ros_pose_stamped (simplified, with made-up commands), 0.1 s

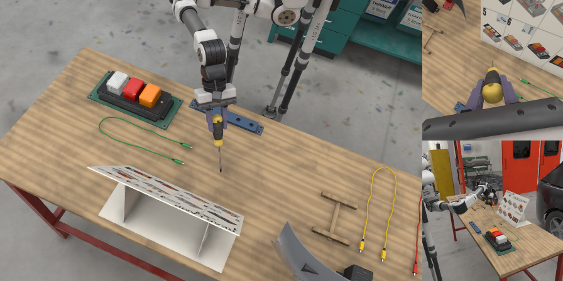R 747 -139 220, 43 23 -87, 48 -88 0, 31. Base. Camera 1334 -111 1106, -52 -4 -86, -20 98 8
pose: {position: {x: 0.7466, y: -0.1393, z: 0.2200}, orientation: {x: -0.938, y: -0.237, z: -0.243, w: 0.064}}
gripper: {position: 0.0312}
base: {forward: 0.0000, left: 0.0000, turn_left: 0.000}

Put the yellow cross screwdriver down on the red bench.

pose: {position: {x: 0.7618, y: -0.1145, z: 0.2103}, orientation: {x: -0.910, y: -0.305, z: -0.265, w: 0.095}}
gripper: {position: 0.0269}
